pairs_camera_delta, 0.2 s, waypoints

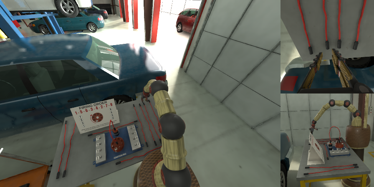R 51 87 1225, -8 46 88, -96 19 -18, 36. Base. Camera 1013, 0 -70 -72

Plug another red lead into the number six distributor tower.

position x=+3 y=+33 z=+14 rotation rx=-0.1 ry=-2.1 rz=-2.1 | base forward=+0 left=+0 turn_left=+0.0
